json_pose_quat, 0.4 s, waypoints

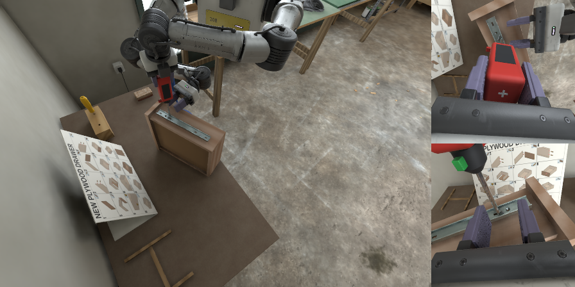R 515 -53 1094, 92 -33 -20, -34 -94 -4, 40. L 551 -51 1254, -12 -15 -98, -77 63 -1, 42. Base. Camera 976 298 1700, -50 -17 -85, -39 92 5
{"right": {"position": [0.515, -0.053, 1.094], "rotation": [0.096, 0.760, -0.147, 0.626], "gripper": 0.040}, "left": {"position": [0.551, -0.051, 1.254], "rotation": [0.086, 0.426, -0.900, 0.045], "gripper": 0.042}, "base": [0.000, 0.000, 0.000]}

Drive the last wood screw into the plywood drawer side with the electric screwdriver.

{"left": {"position": [0.554, -0.052, 1.255], "gripper": 0.032}}
